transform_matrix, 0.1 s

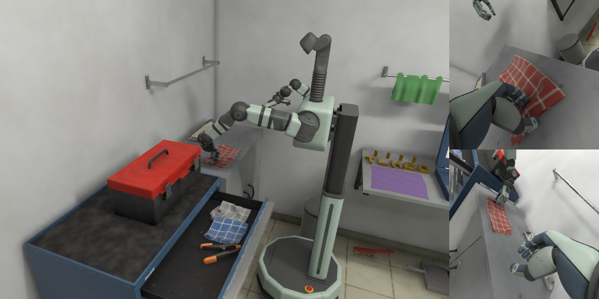R 363 -306 1076, 17 12 -98, 80 56 20, 22, tips 13 22 104, 18 57 105, 3 56 105, -11 57 103. L 544 105 919, 0 0 -100, 9 100 0, 33, tips 13 -16 104, 18 -62 105, 4 -62 105, -10 -63 102. Base. Camera -22 1515 1734, 30 -85 -44, -94 -35 2
right matrix: -0.573 0.803 0.167 0.363 0.820 0.560 0.119 -0.306 0.002 0.205 -0.979 1.076; gripper: 0.022; thumb: 0.013 0.022 0.104; index: 0.018 0.057 0.105; middle: 0.003 0.056 0.105; ring: -0.011 0.057 0.103
left matrix: -0.996 0.086 -0.003 0.544 0.086 0.996 -0.002 0.105 0.003 -0.002 -1.000 0.919; gripper: 0.033; thumb: 0.013 -0.016 0.104; index: 0.018 -0.062 0.105; middle: 0.004 -0.062 0.105; ring: -0.010 -0.063 0.102
base: 0.000 0.000 0.000

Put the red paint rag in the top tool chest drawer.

right ring: -0.011 0.056 0.103
left matrix: -0.996 0.086 -0.003 0.544 0.086 0.996 -0.002 0.105 0.003 -0.002 -1.000 0.914; index: 0.018 -0.062 0.106
